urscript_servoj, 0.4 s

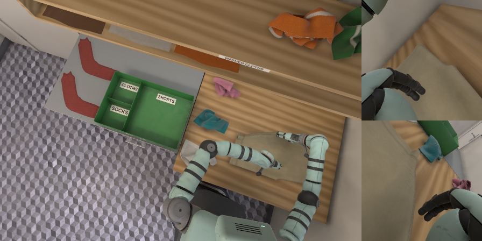R joints 65 38 -23 54 115 -101 -45, 638 -224 841, 10 2 -100, 6 100 3, 59, tips 13 3 105, 17 75 105, 3 75 105. L joints 92 14 -80 79 91 -51 19, 456 -192 841, 1 -1 -100, -18 98 -2, 59, tips 13 -4 105, 18 -75 105, 3 -76 105. Torso joints 190. Base. Camera 273 281 2073, 19 8 -98, 37 -93 0
servoj([1.1305, 0.6650, -0.4073, 0.9349, 2.0128, -1.7576, -0.7810]) # right
rq_move(67) # right
set_thumb([0.013, 0.003, 0.105]) # right
set_index([0.017, 0.075, 0.105]) # right
set_middle([0.003, 0.075, 0.105]) # right
servoj([1.6117, 0.2461, -1.3897, 1.3725, 1.5877, -0.8986, 0.3334]) # left
rq_move(67) # left
set_thumb([0.013, -0.004, 0.105]) # left
set_index([0.018, -0.075, 0.105]) # left
set_middle([0.003, -0.076, 0.105]) # left
set_torso([0.190])
set_base([0.000, 0.000, 0.0000])

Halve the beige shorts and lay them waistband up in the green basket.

servoj([1.1589, 0.6251, -0.4314, 0.8918, 2.0353, -1.8239, -0.8363]) # right
servoj([1.5985, 0.1429, -1.3605, 1.2513, 1.7193, -0.9396, 0.1119]) # left
rq_move(66) # left
set_middle([0.003, -0.075, 0.105]) # left
